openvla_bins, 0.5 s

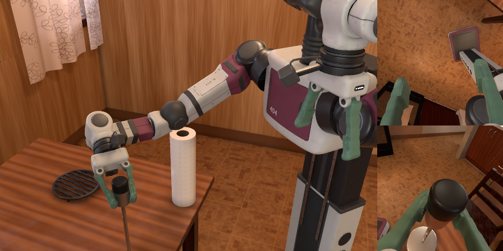R -154 171 872, 38 80 -47, -91 22 -36, 29. L 231 16 630, 1 87 49, -41 -45 79, 100. Camera 1652, -1 -87 -49

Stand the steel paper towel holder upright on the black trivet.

111 86 128 128 162 148 0 128 128 128 128 128 128 255
